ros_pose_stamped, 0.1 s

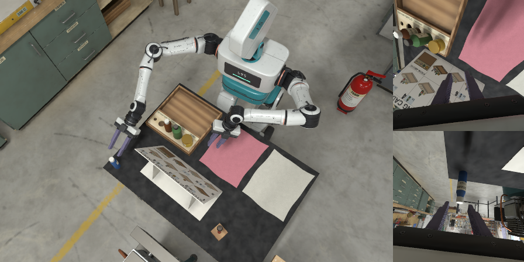R 775 -388 149, 84 -10 -53, 12 99 0, 54. L 508 45 201, 35 -25 -90, -39 84 -38, 35. Base. Camera 1022 340 1698, -32 -25 -91, -52 85 -5
right_pose: {position: {x: 0.7749, y: -0.3877, z: 0.1493}, orientation: {x: 0.053, y: 0.874, z: -0.030, w: 0.482}}
right_gripper: {position: 0.0538}
left_pose: {position: {x: 0.5079, y: 0.0447, z: 0.2006}, orientation: {x: -0.233, y: 0.947, z: -0.165, w: 0.146}}
left_gripper: {position: 0.0353}
base: {forward: 0.0000, left: 0.0000, turn_left: 0.000}

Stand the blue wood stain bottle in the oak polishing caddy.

right_pose: {position: {x: 0.7769, y: -0.3871, z: 0.1478}, orientation: {x: 0.052, y: 0.873, z: -0.026, w: 0.485}}
left_pose: {position: {x: 0.5078, y: 0.0449, z: 0.2006}, orientation: {x: -0.233, y: 0.947, z: -0.166, w: 0.146}}
base: {forward: -0.0001, left: 0.0000, turn_left: 0.000}
